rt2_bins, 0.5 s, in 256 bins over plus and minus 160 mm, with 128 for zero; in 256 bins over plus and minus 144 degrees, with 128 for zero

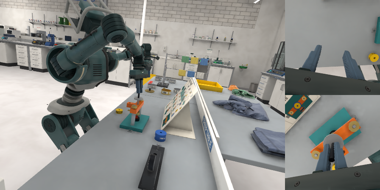R 366 -6 202, 16 -7 -99, -43 -90 0, 10. L 336 329 234, 16 -5 -99, -25 -97 0, 48. Base. Camera 571 -902 448, -19 94 -28, 97 23 11

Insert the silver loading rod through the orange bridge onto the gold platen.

0 128 128 119 128 128 128 255 128 128 128 128 128 128 144 128 128 128
